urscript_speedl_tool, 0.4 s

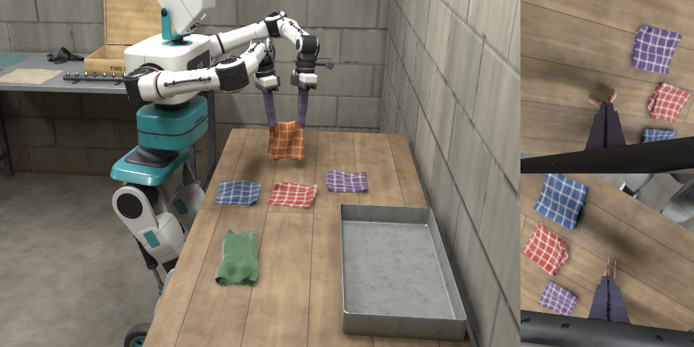R 40 711 2007, 15 99 -7, -25 11 96, 3. L 141 711 2034, -6 99 -13, 26 -11 -96, 2. Base. Camera 876, 0 41 91, 100 0 0

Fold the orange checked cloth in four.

speedl(in_tool([-0.029, -0.074, 0.009, 0.13, -0.03, -0.64]), a=5) # right
rq_move(255) # right
speedl(in_tool([0.022, 0.005, -0.004, -0.27, 0.04, -0.59]), a=5) # left
rq_move(255) # left
set_base([0.000, 0.000, 0.000])
